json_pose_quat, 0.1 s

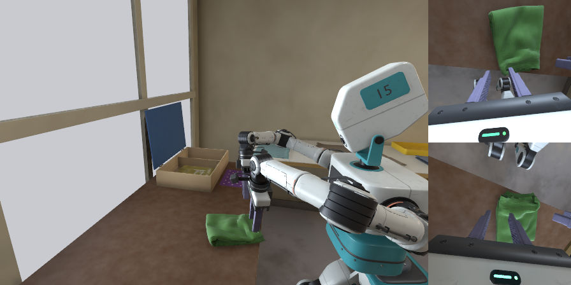R 477 -153 116, -2 23 -97, -7 97 23, 49. L 448 58 117, 4 -22 -97, 17 -96 23, 49. Base. Camera 508 819 631, 11 -96 -27, -99 -12 0
{"right": {"position": [0.477, -0.153, 0.116], "rotation": [0.008, 0.038, -0.993, -0.115], "gripper": 0.049}, "left": {"position": [0.448, 0.058, 0.117], "rotation": [0.113, 0.990, 0.088, 0.008], "gripper": 0.049}, "base": [0.000, 0.000, 0.000]}

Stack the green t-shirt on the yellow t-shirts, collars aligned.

{"right": {"position": [0.479, -0.154, 0.116], "rotation": [0.008, 0.062, -0.992, -0.105]}, "left": {"position": [0.452, 0.059, 0.117], "rotation": [0.105, 0.992, 0.064, 0.004]}}
